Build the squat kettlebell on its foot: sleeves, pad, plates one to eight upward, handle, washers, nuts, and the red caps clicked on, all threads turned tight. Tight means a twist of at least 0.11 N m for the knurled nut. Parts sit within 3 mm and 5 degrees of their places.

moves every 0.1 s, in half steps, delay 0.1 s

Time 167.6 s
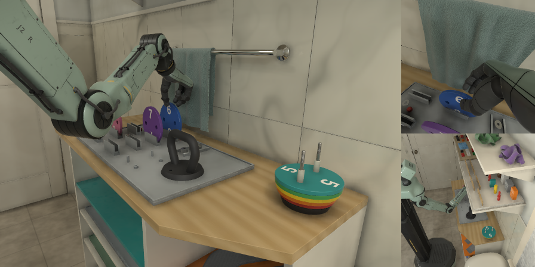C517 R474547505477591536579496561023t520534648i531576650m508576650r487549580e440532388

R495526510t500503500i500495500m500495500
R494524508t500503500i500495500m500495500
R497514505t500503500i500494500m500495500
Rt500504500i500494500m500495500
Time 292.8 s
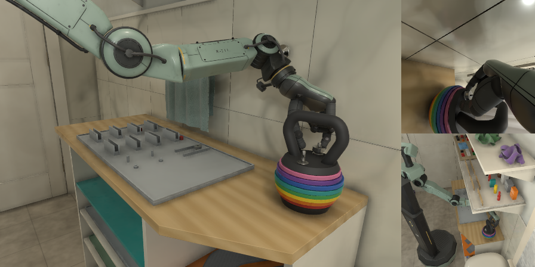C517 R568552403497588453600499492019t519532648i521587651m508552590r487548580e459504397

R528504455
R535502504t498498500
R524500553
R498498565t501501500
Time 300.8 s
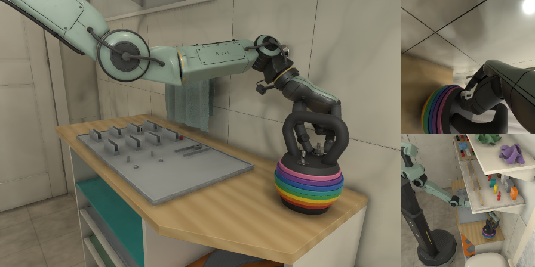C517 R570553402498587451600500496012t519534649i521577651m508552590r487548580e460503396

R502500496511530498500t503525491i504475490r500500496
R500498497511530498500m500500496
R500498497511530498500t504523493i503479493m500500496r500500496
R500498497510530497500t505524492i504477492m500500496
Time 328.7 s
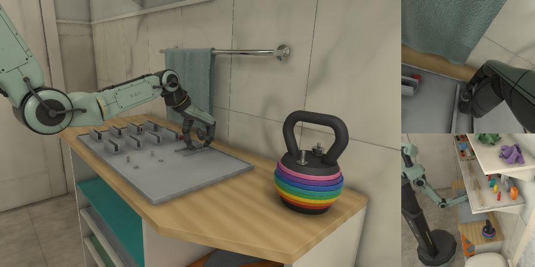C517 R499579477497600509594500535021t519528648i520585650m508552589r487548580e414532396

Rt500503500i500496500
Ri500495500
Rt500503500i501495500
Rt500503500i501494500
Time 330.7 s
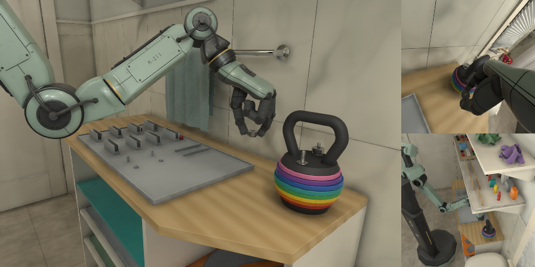C517 R536543400504600508590500455011t520534648i521576650m508553577r487550569e432527382

R591490398498536501500
R583506428499530498500m500501499r499501499
R567516461499520498500
R537512484499510498500
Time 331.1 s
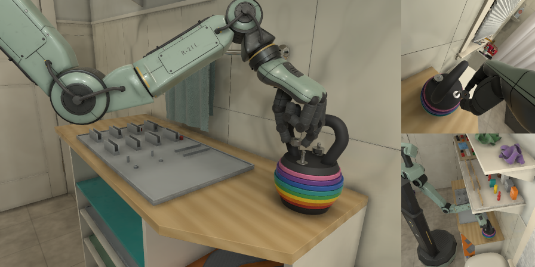C517 R553543384505600508579501438011t520534648i521576650m508554576r486551567e444521380

R512504495497504497500
Rt502509498i501490498
Rt501506499i500494499
Rt501505499i500495499m500499502r501500502
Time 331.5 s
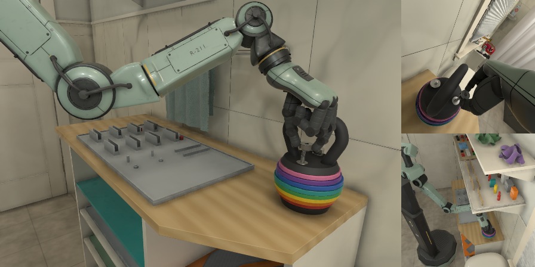C517 R556544383506600507577500436012t520534649i521576651m508554576r486551567e447519380

R502502509
R500504516m500499503r500499503
R499504511r500499502
R500506506
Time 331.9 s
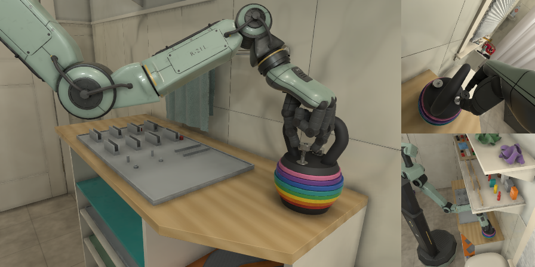C517 R556545385506600507577500436012t520534649i521577651m508553578r486551570e447518381

R498506501
R500508500
hold
hold
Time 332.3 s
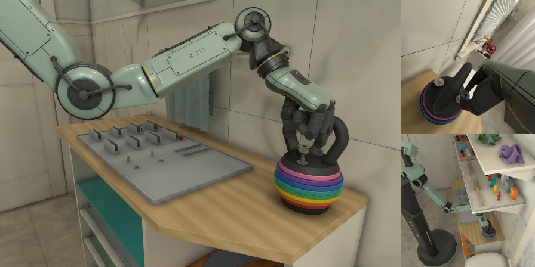C517 R556547385506600507577500436012t520534649i521576651m508553579r487550570e447519381

hold
R499518498
R497534500
R500526500
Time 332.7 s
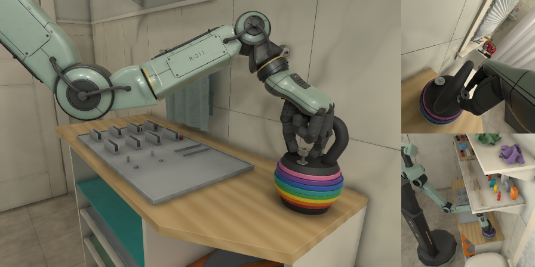C517 R556549385506600507577500436012t520534649i521576651m508553579r487550570e446519381

R500508500
Ri501494498m500500501
Rt500508498i501493498m500501500
Rt500506499i501495499r500500499
Rt500502500i500499500m500500499r500500499
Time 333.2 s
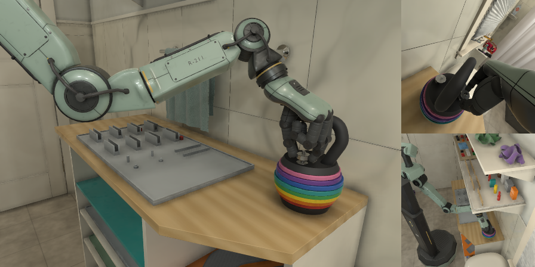C517 R556551385506600507577500436012t520533649i521576650m508554579r487550570e445520381

Rt500499500i500501500m500499500r500500501
Rr500500501
Rt500499500i500501500
Rt500499500
Rt500497500i499503500
hold
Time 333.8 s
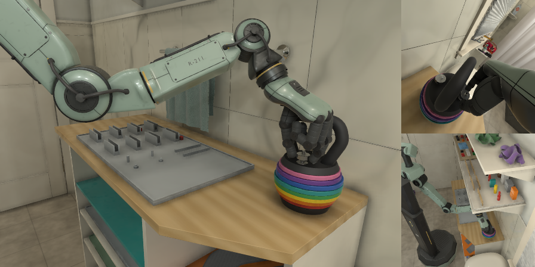C517 R556552385506600507577500436014t520532649i521578650m508553579r487550571e445520381

Ri499504500m500500502r500499502
Rt500501500i500502500m500500506r500499505
Rt500502500m500500505r500499506
R500504503505500496500m500501505r500499506
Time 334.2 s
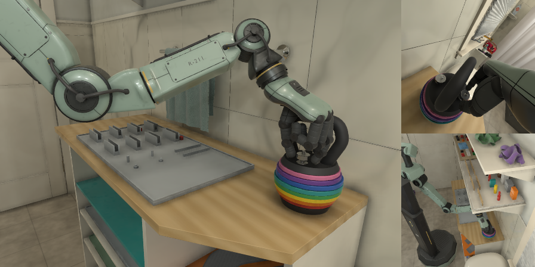C517 R556552385506600507577500436018t520530649i520582650m508552582r487549574e445520381

R499506508509500495500i500499500m500501504
R502506524m500500503
R503500534m500500503r500500501
R480500501t499500500
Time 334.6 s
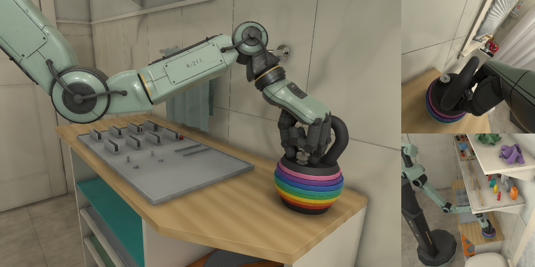C517 R556553389508599511577501436017t520531649i520582651m508553587r487548579e444521381

R461500457i500498499m500500502
R480502443
R517500462502500499500i500493498
R546500508i500498500
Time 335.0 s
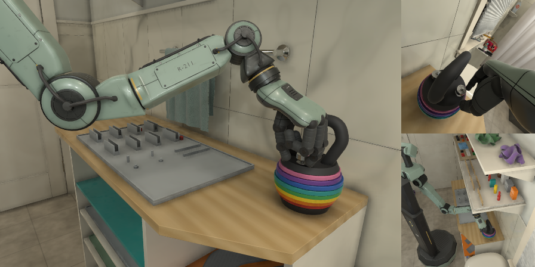C517 R553552382509599511577500436017t519531649i520581650m508553589r487548579e441523379

R550502549i499500500
R518500555t504503500i500501501
R477498535t505507499
R452498496t501502500
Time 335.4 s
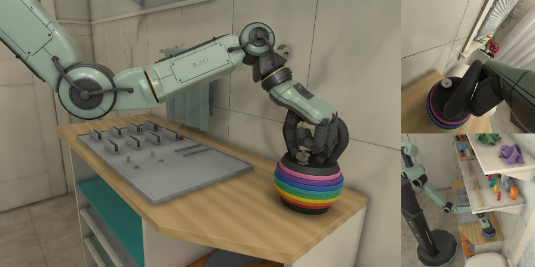C517 R559553389509599511576501436018t519531649i520582650m508553589r487548579e447519381

R451498458
R481502448i499495499
R520502465i500493499
R545500506i500498499
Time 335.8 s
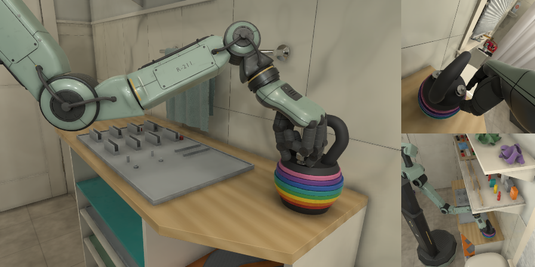C517 R554552382509599511577500436016t520532649i520581650m508553589r487548579e442523378

R549502548
R518498555i500501500
R479498537t504507499
R452498496t501502499
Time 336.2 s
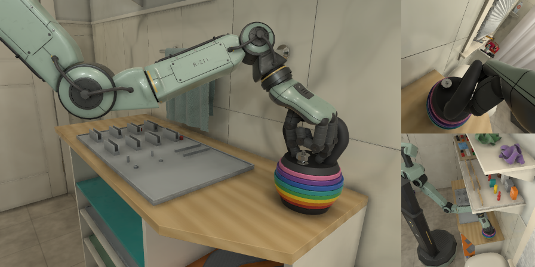C517 R559553389509599511576501436017t519531649i520581650m508553589r487548579e447519381

R449500456
R480504446t500499500
R520500465i500494499
R546498508
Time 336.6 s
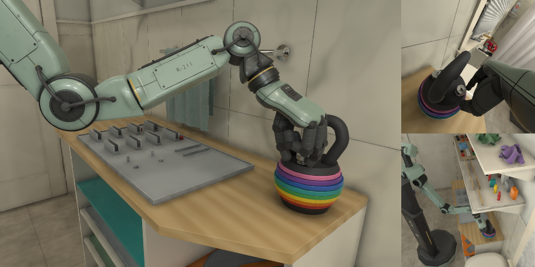C517 R554552382509599511577500436016t520532649i520581650m508553589r487548579e442523378

R549502548i500499500
R517500557
R479498537t504507499
R452498496t501502500
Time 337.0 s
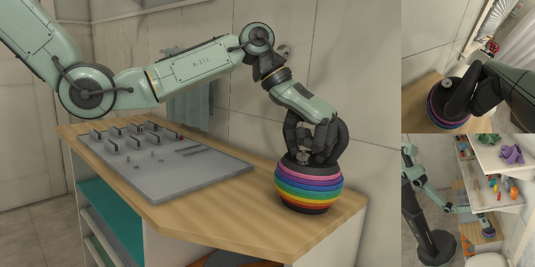C517 R559553389508599511576501436017t519530649i520581650m508553589r487548579e447519381

R449500456t500501500
R480504446
R518500466i500494499
R546500508i500499499
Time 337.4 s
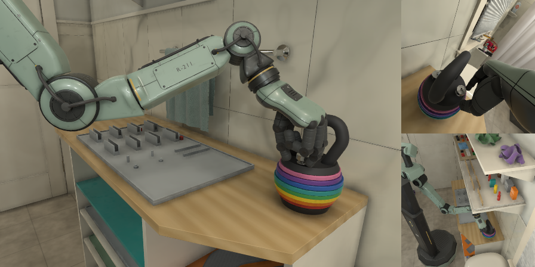C517 R553552382509599511577500436016t520532649i520581650m508553589r487548579e440524378

R549502548
R517498557i500501500
R479498537t505507499
R452500496t501502500
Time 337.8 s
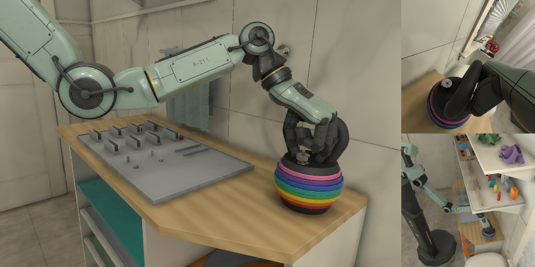C517 R559553389508599511576501436017t519531649i520581650m508553589r487548579e447519381

R449500456
R480504446t499499500
R520500465i500493499
R546500508i500498500
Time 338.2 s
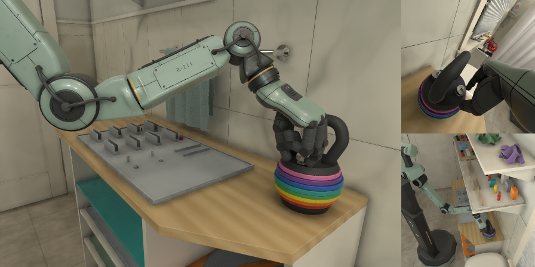C517 R554552382509599511577500436016t520532649i520581650m508553589r487548579e442522378

R549502548
R517498557t504504500
R477498535t505507500
R452500496t501502500
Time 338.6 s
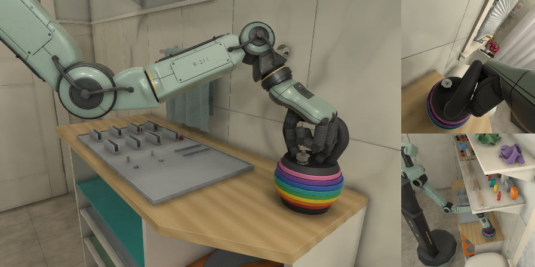C517 R559553389508599511576501436017t519531649i520581650m508553589r487548579e447519381

R449500456
R480504446
R518500466i500494499
R546498508i500499500
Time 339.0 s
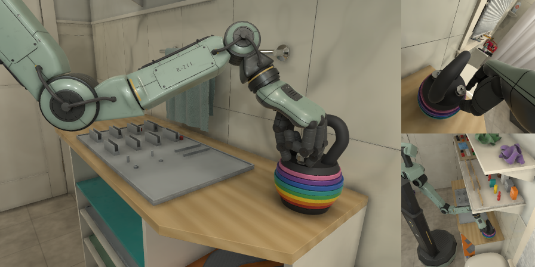C517 R553552382509599511577500436016t520532649i520581650m508553589r487548579e440524378

R548502543
R513500534
R477500501t505507499
R471500491t502504500
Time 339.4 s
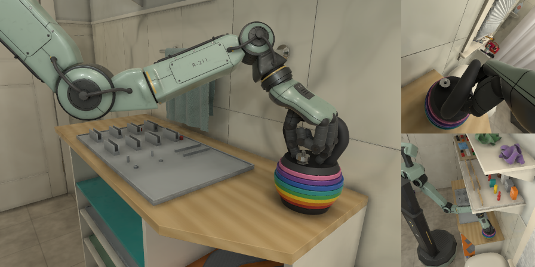C517 R558553387508599511577500436017t519530649i520581650m508553589r487548579e447519381

Rt500501500
hold
Rt499499500
hold
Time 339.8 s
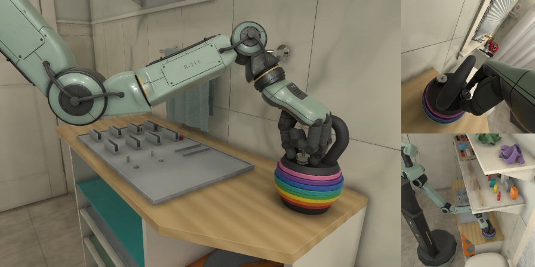C517 R556553386509599511577500436016t520532649i520581650m508553589r487548579e444521380

R499498498
hold
R499498498
hold
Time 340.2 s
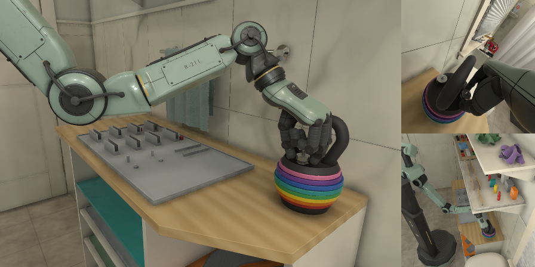C517 R556552386509599511577500436016t520532649i520581650m508553589r487548579e444521380

hold
R504498523
R503498537500502500500
R481500503
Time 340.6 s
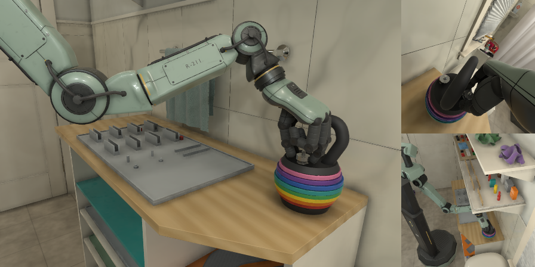C517 R556552390509599511577500436017t520532649i520582651m508553589r487548579e445520382

R461500457i500498499
R480502443
R517500462i500493499
R546498508i500498500
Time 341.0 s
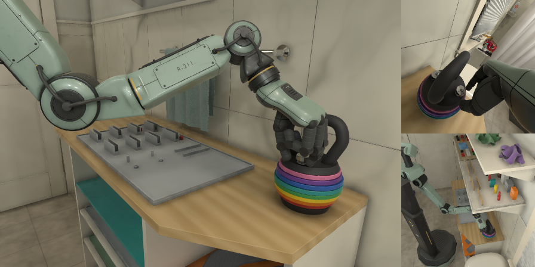C517 R554552381509599511576500435016t520532649i520580650m508553589r487548579e442522378

R550502549i499500500
R518500555i500501500
R480498535t505507499
R454498495t501502500
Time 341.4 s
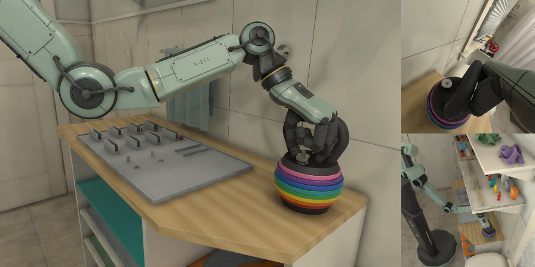C517 R558553390509599511576501435017t519531649i520581650m508553589r487548579e446520382

R449498456
R480502446
R520502465i500494499
R546500508i500498500
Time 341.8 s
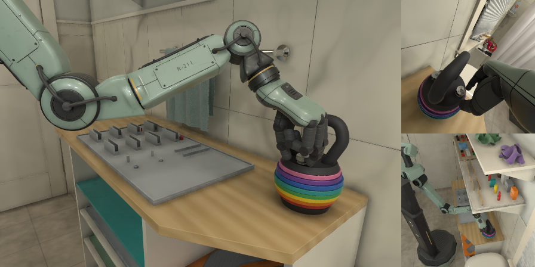C517 R554552382509599511576500435016t520532649i520581650m508553589r487548579e442522378

R549500548
R518498555
R480500535t505507499
R451500495t501502500
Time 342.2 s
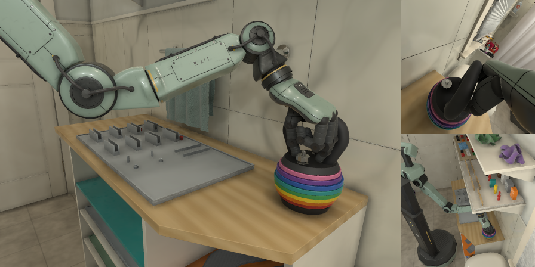C517 R559552390509599511576501435017t519531649i520581650m508553589r487548579e447518382

R449498456
R480502446t499499500i499496499
R520500465i500494499
R546500508i500499500
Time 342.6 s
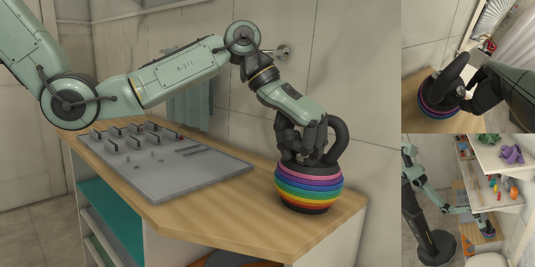C517 R554552382509599511576500435016t520532649i520581650m508553589r487548579e442522378

R549502548
R517500557t505504500
R479500537t505508499
R451500495t501502500
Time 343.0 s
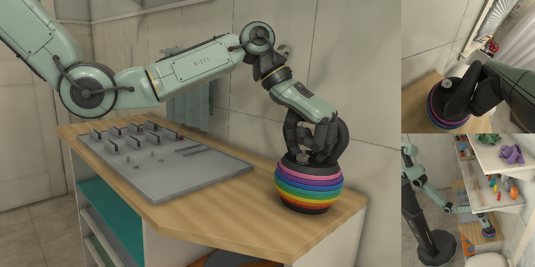C517 R559553390509599511576501435017t519531649i520581650m508553589r487548579e447518382

R449498456
R479502444
R520500465i500494499
R546500508i500499500
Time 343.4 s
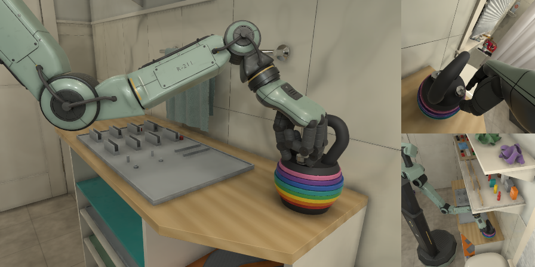C517 R553552382509599511576500435016t520532649i520581650m508553589r487548579e441523378

R549502548
R517500557
R479498537t505507499
R452498494t501502499
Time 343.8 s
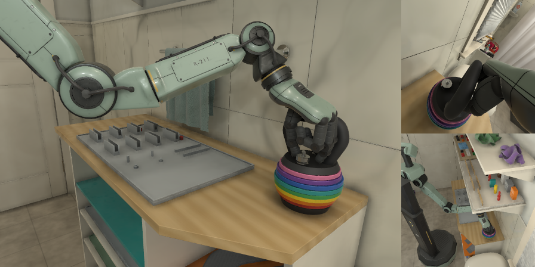C517 R559553390508599511576501435017t519531649i520581651m508553589r487548579e447518382

R451498455i500499499
R480504446
R517502464
R546500508
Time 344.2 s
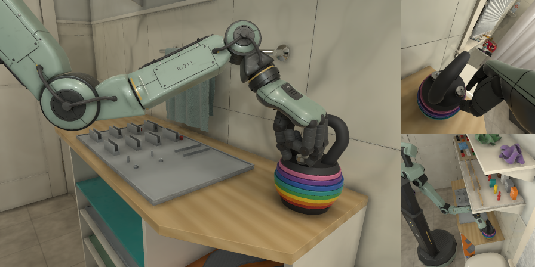C517 R553552382509599511576500435016t520532648i520581650m508553589r487548579e441523378

R549500548
R517498557t504503500
R479500537t505507500
R452500494t501502500
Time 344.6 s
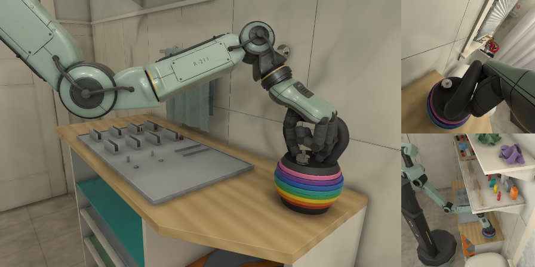C517 R558553390509599511576501435017t520531649i520581650m508553589r487548579e446520382

R451498455
R480502446
R518500466i500494500
R546500508i500499500
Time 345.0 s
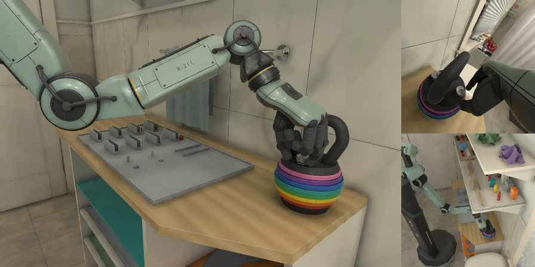C517 R554552382509599511576500435016t520532649i520581650m508553589r487548579e442522378

R549502548
R518500555
R480498535t504507499
R451498495t501502500
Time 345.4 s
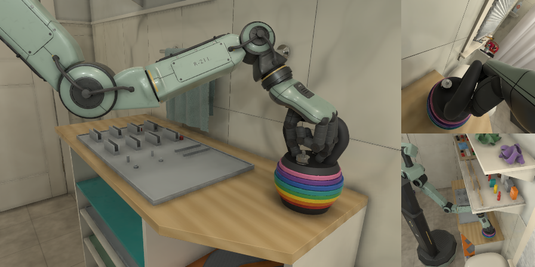C517 R559553390508599511576501435017t519531649i520581650m508553589r487548579e447518382

R449498456
R480504446
R518502463i500494499
R546500508i500499500
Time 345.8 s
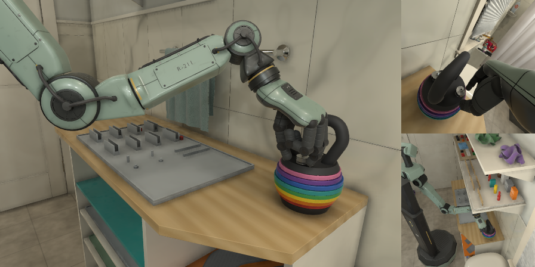C517 R553552382509599511576500435016t520532649i520581650m508553589r487548579e441523379

R549500545
R514498535t505503500
R478498505t507508499
R472500492t503505499
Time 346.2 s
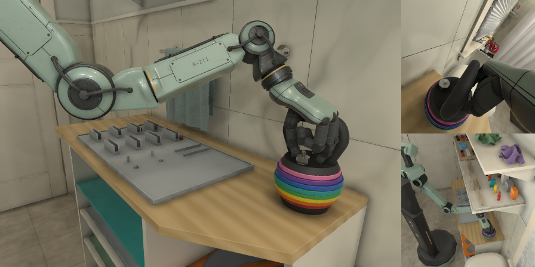C517 R558552387508599511576500436018t519530649i520581650m508553589r487548579e447519381

R486498493t501502500
Rt499500500
hold
Rt499499500
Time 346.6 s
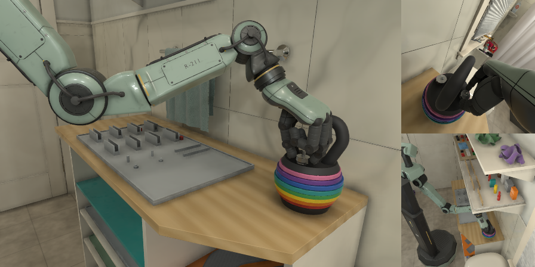C517 R556552386509599511576500435015t520533648i520581650m508553589r487548579e444521380

hold
R502498511t500499500
R507500536
R495502525499498498500
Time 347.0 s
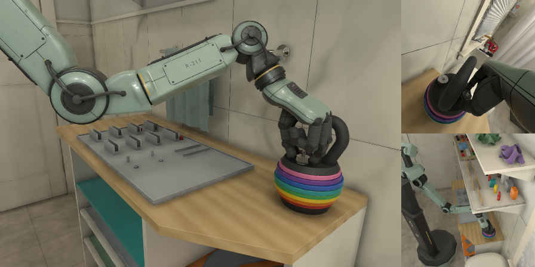C517 R556552388509599511576500435016t520532649i520581650m508553589r487548579e444521380

R466502476
R467500446500500500500
R496502443
R533498483
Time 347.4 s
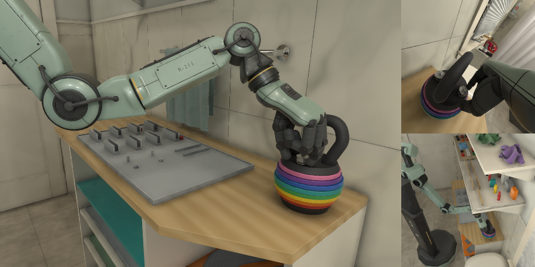C517 R553552382510599510577499436017t520531649i520581650m508553589r487548579e441523378

R551502532
R538502557
R500498552
R462498514
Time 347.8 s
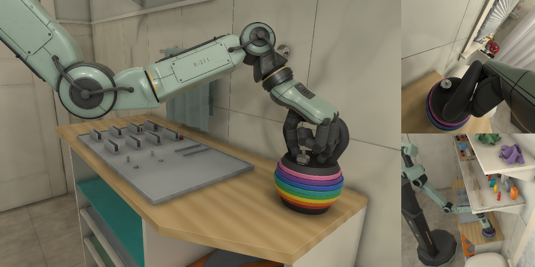C517 R560553389509599510576500435018t519530649i520582650m508553589r487548579e447518381

R447498475
R465502451
R500504450
R534500484
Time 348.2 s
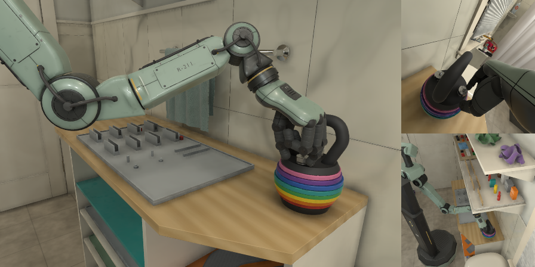C517 R552553384510599511577499436017t520531649i520582650m508553589r487548579e440524379

R553500531
R535500544502488499500
R494498518505464496500t507507500
R472502489507448496500t503505500
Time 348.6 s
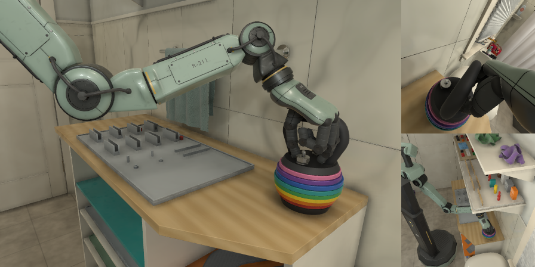C517 R560553388508599512581500442019t519529649i520581650m508553589r487548579e447519380

R480498489509444495500t501502500
R495498494507456496500t499500500
R501502502503480497500t499499500
R501502502502496499500
